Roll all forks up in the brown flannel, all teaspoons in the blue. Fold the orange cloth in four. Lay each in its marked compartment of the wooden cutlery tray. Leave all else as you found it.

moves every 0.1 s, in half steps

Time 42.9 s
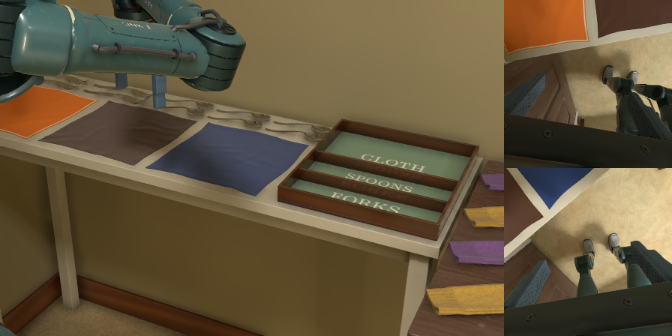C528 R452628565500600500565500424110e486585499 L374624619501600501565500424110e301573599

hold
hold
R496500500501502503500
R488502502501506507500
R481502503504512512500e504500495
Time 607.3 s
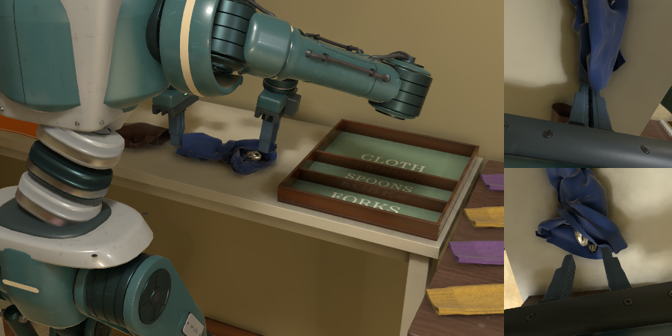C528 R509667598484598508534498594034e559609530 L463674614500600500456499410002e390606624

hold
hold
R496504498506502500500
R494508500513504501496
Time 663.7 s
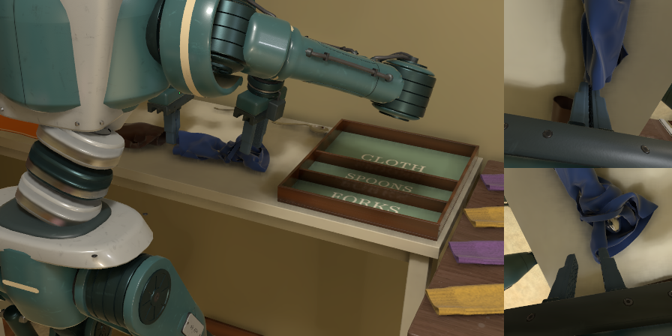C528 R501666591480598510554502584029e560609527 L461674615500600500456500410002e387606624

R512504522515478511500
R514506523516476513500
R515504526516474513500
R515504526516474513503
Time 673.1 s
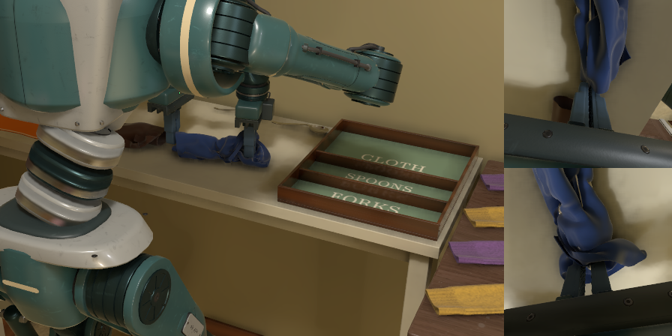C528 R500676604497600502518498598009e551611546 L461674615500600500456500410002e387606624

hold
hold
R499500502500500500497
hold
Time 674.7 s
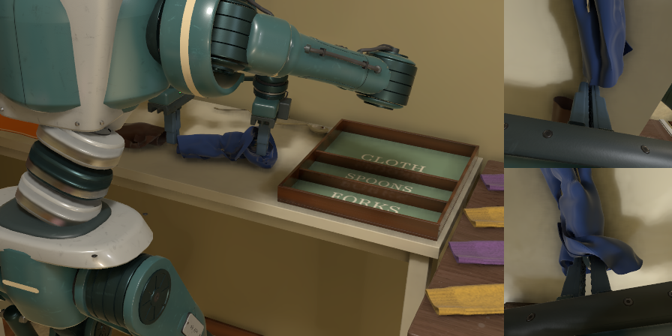C528 R507674603490599504520498598008e555610540 L461674615500600499456500410002e387606624

hold
hold
hold
hold
hold
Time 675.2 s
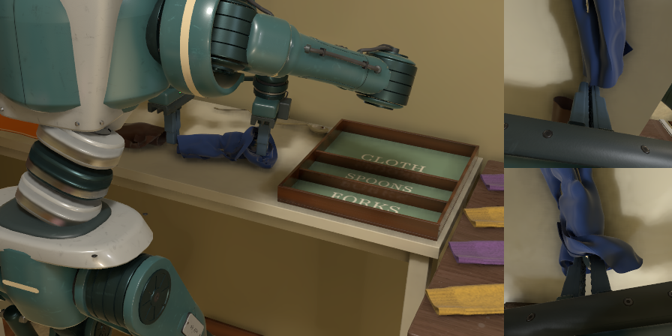C528 R507674603490599504520498598008e555610540 L461674615500600499456500410002e387606624

hold
hold
hold
hold
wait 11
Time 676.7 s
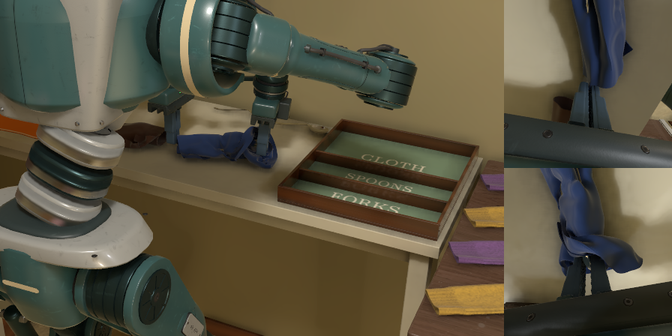C528 R507674603490599504520498598008e555610540 L461674615500600499456500410002e387606624

hold
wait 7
R497500501
R495502502
R491504501
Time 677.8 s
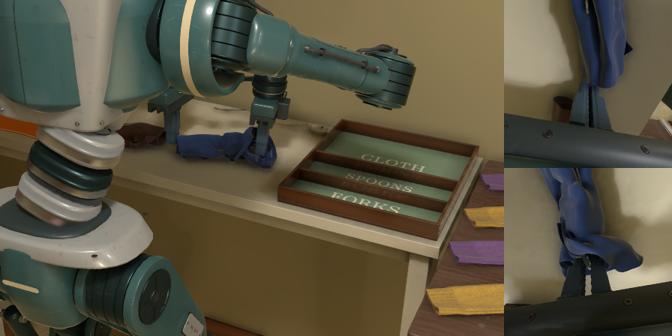C528 R506674603490599504520498598008e555610540 L461674615500600499456500410002e387606624

R488504502
R490502503
R492502503
hold
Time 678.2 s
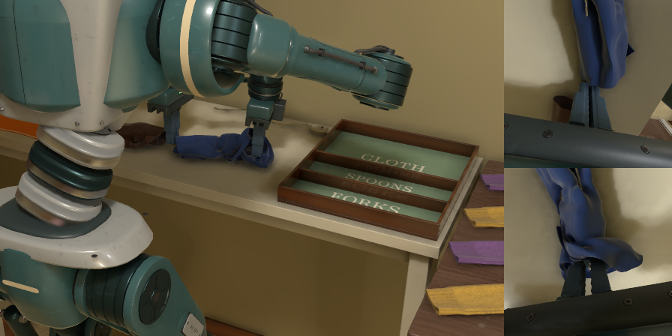C528 R504675604490599503520499598008e554611541 L460674615500600500456499410002e387606624

hold
hold
R500500500502500501509
hold
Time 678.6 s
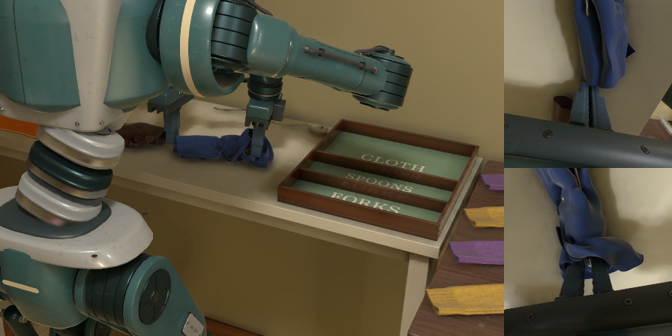C528 R504675604490599504520498598015e554611541 L460674615500600500456499410002e387606624

hold
hold
hold
hold
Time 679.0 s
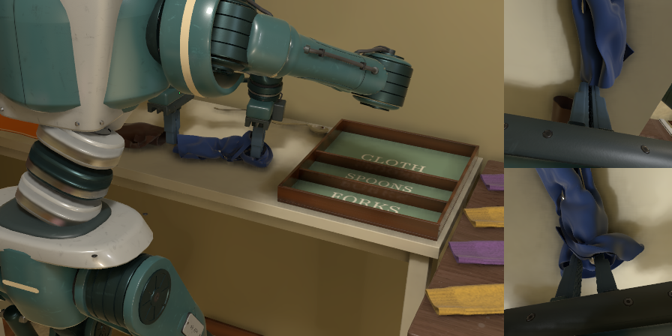C528 R504675604490599504520498598017e554611541 L461674615500600500456500410002e387606624

hold
hold
hold
hold
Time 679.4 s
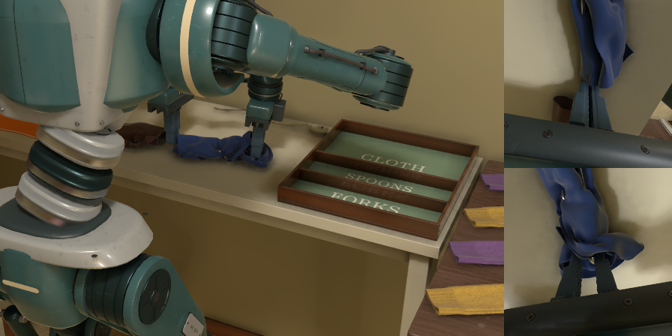C528 R504675604490599504520498598017e554611541 L461674615500600500456500410002e387606624

hold
hold
hold
hold
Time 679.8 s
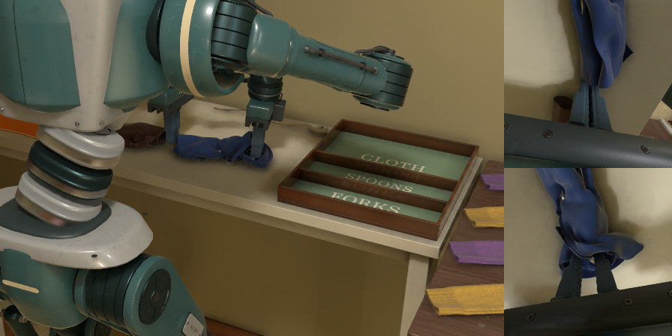C528 R504675604490599504520498598017e554611541 L461674615500600500456499410002e387606624

hold
hold
hold
hold
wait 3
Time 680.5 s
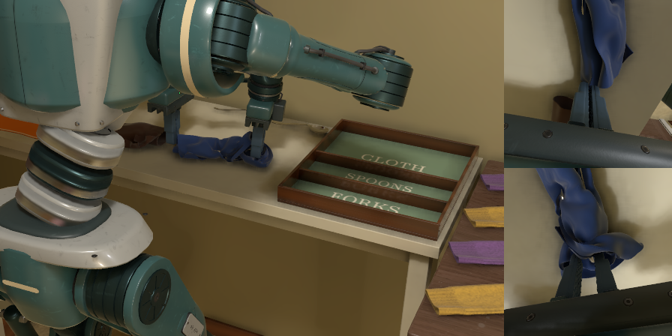C528 R504675604490599504520498598017e554611541 L461674615500600500456499410002e387606624

hold
hold
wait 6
R500500500498500499494
hold
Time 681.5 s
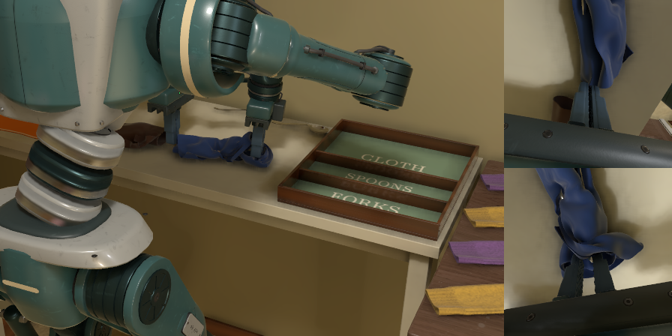C528 R504675604490599504520499598011e554611541 L461674615500600500456500410002e387606624

R500500500500500500495
R500500500502500501496
R500500500500500500497
hold
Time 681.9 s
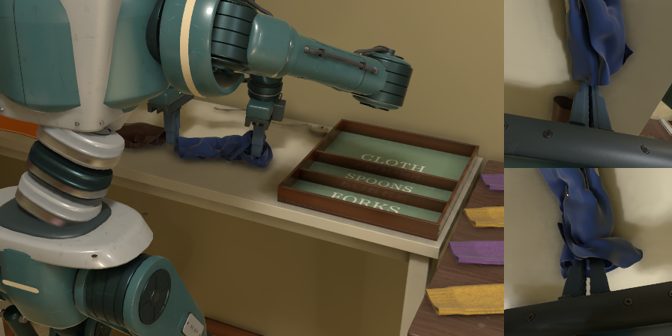C528 R504675604490599504520499598006e554611541 L461674615500600500456500410002e387606624

R500500500500500500500
R500500500500500500497
hold
R499500502500500500504
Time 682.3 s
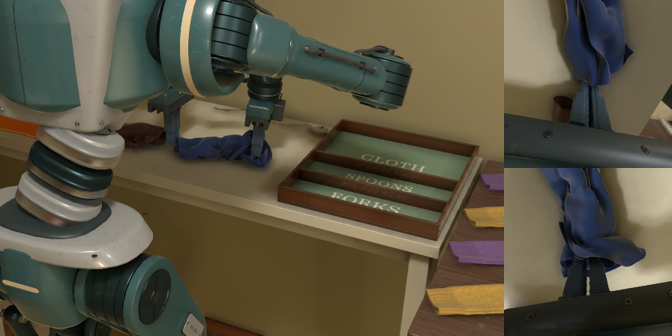C528 R504675604490599503519499598006e554611541 L461674616500600500456500410002e387606624

hold
hold
hold
hold
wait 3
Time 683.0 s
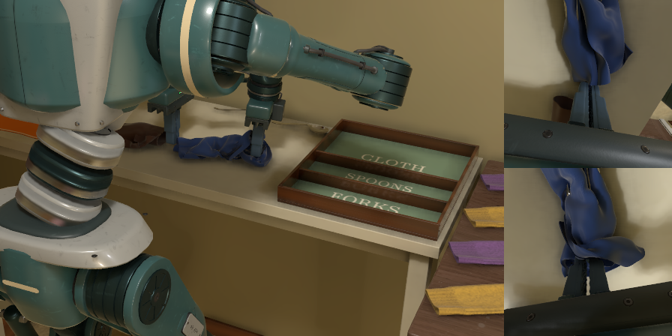C528 R504675604490599503519499598006e553611542 L461674615500600500456500410002e387606624

R503496499
R503492499
R504490500
R507492499
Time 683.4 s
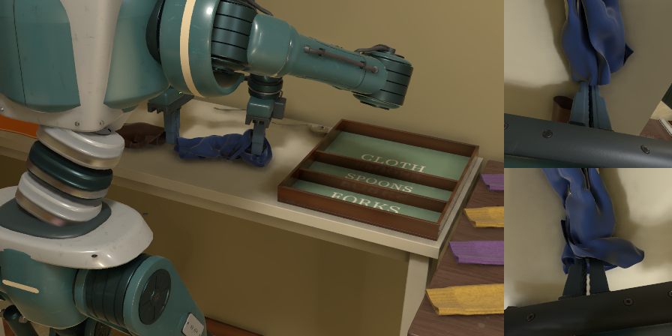C528 R504673604490599503519499598006e554610541 L461674615500600500456500410002e387606624

R510494497
R512496496
R517496496
R519496497
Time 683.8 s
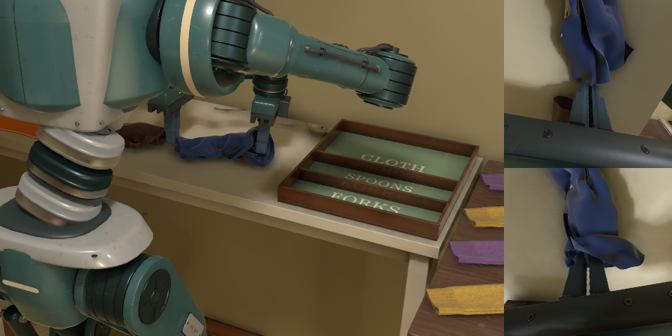C528 R506673603490599503519499598006e555609540 L461674615500600500456500410002e387606624

R519498497
R517500496
R512500496
R510498497
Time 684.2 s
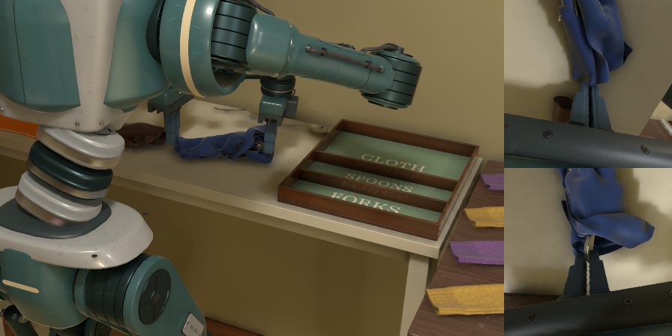C528 R510672602490599503519499598006e557608538 L461674615500600500456500410002e387606624

hold
hold
R502500501
hold
